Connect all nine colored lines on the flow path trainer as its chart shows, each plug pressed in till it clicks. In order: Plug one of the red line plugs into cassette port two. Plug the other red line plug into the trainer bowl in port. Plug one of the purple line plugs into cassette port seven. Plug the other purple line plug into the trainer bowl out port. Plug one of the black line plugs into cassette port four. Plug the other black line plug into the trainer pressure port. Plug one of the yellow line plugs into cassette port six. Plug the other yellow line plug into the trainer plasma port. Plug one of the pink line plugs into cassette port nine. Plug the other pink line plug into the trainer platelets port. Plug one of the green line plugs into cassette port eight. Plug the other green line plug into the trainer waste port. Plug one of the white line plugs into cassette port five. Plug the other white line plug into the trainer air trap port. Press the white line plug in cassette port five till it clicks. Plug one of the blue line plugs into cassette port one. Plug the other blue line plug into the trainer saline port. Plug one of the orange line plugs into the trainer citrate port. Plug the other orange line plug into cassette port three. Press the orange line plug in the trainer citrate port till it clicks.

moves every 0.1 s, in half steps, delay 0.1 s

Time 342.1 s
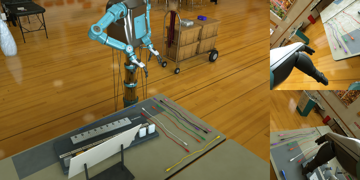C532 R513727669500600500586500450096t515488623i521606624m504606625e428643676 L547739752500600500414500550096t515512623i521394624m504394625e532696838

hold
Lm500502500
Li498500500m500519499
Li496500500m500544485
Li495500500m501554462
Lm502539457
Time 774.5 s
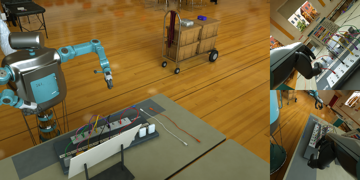C532 R338738550491598516595503531015t517526606i517568608m507543574e251707525 L455739630517592465469539587006t518468606i518438608m507457574e415693735

L511500507
hold
L500500500500500500500
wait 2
B501503501
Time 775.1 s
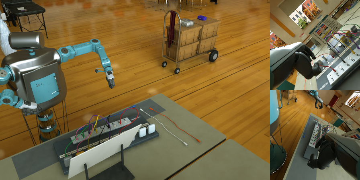C532 R338738550491598516595503531015t517526606i517568608m507543574e251707525 L457739633515593466463538585006t518468606i518438608m507457574e414692735

B504508502
B507514503
B509520504
B511525506
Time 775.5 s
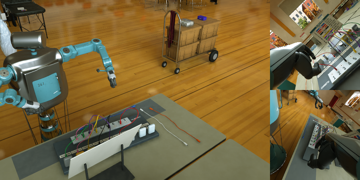C532 R342738551492598516595503532015t517526606i517568608m507543574e255707526 L460739635516593466463538585006t518468606i518438608m507457574e417692737

B514530507
B516535509
B518540510
B520544511
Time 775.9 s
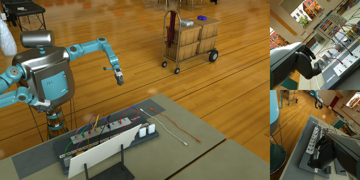C532 R359738559491598515594503534015t517526606i517568608m507543574e270707531 L476739645516593466461537584006t518468606i518438608m507457574e428692745

B522548511
B524552512
B525555513
B526558514
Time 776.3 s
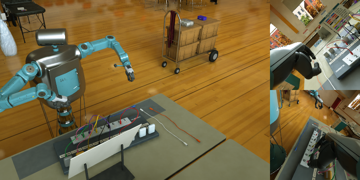C532 R384738570491598515593503537015t517526606i517568608m507543574e295707539 L497739661518593467458538583006t518468606i518438608m507457574e445692759

B527561515
B528563516
B529564516
B530565516
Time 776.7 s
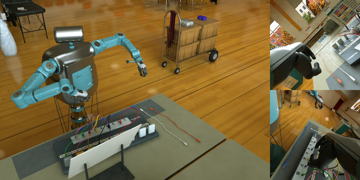C532 R414738586490598515591503542015t517526606i517568608m507543574e327707550 L523739682519593468454538581006t518468606i518438608m507457574e467692777

B530566516
B530567516
B530566516
B530565515
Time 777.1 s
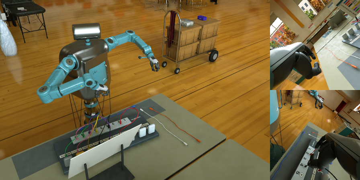C532 R446738605489598514589503546015t517526606i517568608m507543574e360707564 L551739705521593469450538578006t518468606i518438608m507457574e489692797

B529564515
B528562515
B527560515
B525557514
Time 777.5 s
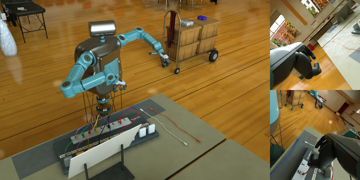C532 R476738624488598513586503550015t517526606i517568608m507543574e392707579 L575739729522593470447538576006t518468606i518438608m507457574e510692818

B524554513
B523550512
B521546511
B519542510
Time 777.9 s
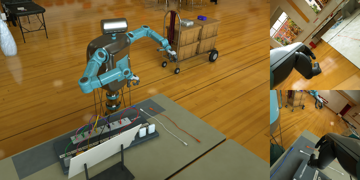C532 R497738639488598513585503553015t517526606i517568608m507543574e419707594 L593739748523593470444538574006t518468606i518438608m507457574e526692837

B517538509
B515533508
B513528507
B511522506
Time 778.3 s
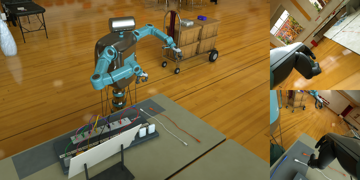C532 R516738653487598513583504556015t517526606i517568608m507543574e437707604 L608739765524593471442538572006t518468606i518438608m507457574e538692851

B508517504
B505511502
B503505501
hold
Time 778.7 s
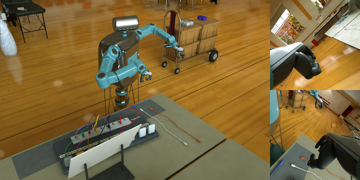C532 R522738658487598512582504557015t517526606i517568608m507543574e445707609 L613739771524593471441538572006t518468606i518438608m507457574e543692857

hold
hold
hold
hold
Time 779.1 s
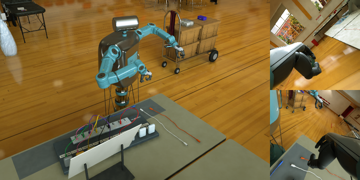C532 R522738658487598513582503557015t517526606i517568608m507543574e446707609 L613739770524593471441538572006t518468606i518438608m507457574e543692857

hold
R500502500
R498512500
R498526500500498500500
R496552500500492500500
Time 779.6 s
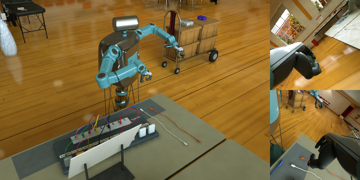C532 R522739658487598513582503557015t517526606i517568608m507543574e446707610 L613739771524593471441538572006t518468606i518438608m507457574e543692857

R492576503500488500500
R490598503500486500500
R490608503500486500500
R492614503500488500500
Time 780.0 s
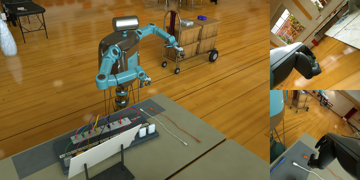C532 R521754658486598512578503563015t517526606i517568608m507543574e444711611 L613739771524593471441538572006t518468606i518438608m507457574e543692857

R494616502498490500500
R496616500
R498614500
R498606500
